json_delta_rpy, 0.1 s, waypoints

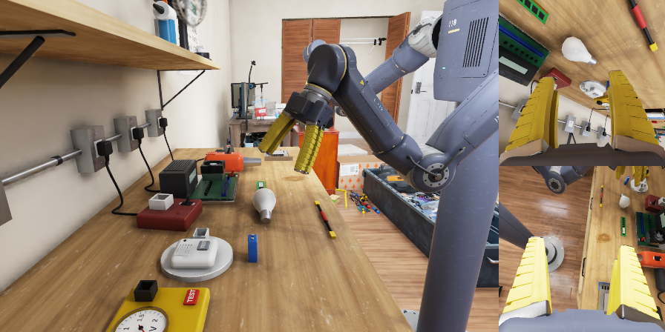R 423 -223 268, 5 76 -65, 100 -5 2, 110. L 662 198 138, 47 9 -88, -63 73 -26, 86. Camera 787 837 317, -7 -96 -28, -100 8 -2

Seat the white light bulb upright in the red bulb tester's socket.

{"right": {"position": {"x": -0.1, "y": 0.0, "z": 0.1}, "rotation": {"roll": 0.1, "pitch": 0.0, "yaw": 0.0}}, "left": {"position": {"x": 9.7, "y": -22.3, "z": -25.8}, "rotation": {"roll": -18.6, "pitch": 11.5, "yaw": 33.4}}}
